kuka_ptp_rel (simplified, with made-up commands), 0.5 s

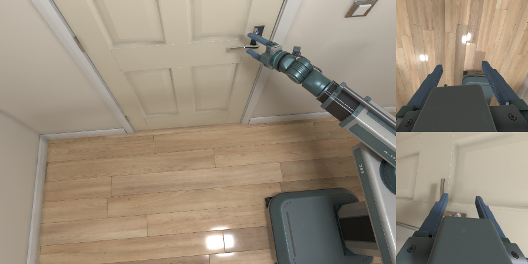R joints 49 60 3 -19 -24 -55, 476 -703 1102, 50 -78 -39, 1 -44 90, 55. L joints 10 152 192 0 -90 0, 783 298 956, 0 0 -100, 18 -98 0, 80. Torso joints 706. Camera 723 -49 2014, -2 -33 -94, -100 8 -1

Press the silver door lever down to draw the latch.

R: PTP_REL {A1 -0.03, A2 -0.2, A3 -0.2, A4 -0.34, A5 0.26, A6 0.32}
SET_torso({t1 -50.0})
